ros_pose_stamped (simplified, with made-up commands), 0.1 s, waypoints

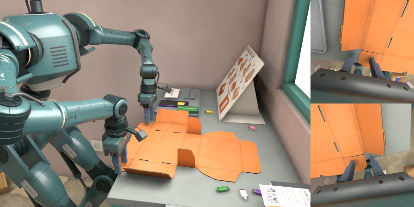R 365 -171 20, 0 9 -100, -1 -100 -9, 44. L 365 177 19, 1 -8 -100, -1 -100 8, 44. Base. Camera 646 -848 519, -22 90 -37, 97 23 -1
right_pose: {position: {x: 0.3652, y: -0.1715, z: 0.0204}, orientation: {x: -0.999, y: 0.007, z: -0.001, w: 0.047}}
right_gripper: {position: 0.0444}
left_pose: {position: {x: 0.3654, y: 0.1771, z: 0.0190}, orientation: {x: 0.999, y: -0.005, z: 0.003, w: 0.038}}
left_gripper: {position: 0.0441}
base: {forward: 0.0000, left: 0.0000, turn_left: 0.000}

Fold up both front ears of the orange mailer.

right_pose: {position: {x: 0.3659, y: -0.1716, z: 0.0136}, orientation: {x: -0.999, y: 0.007, z: -0.001, w: 0.047}}
left_pose: {position: {x: 0.3655, y: 0.1770, z: 0.0120}, orientation: {x: 0.999, y: -0.005, z: 0.003, w: 0.039}}
base: {forward: -0.0001, left: -0.0004, turn_left: 0.001}
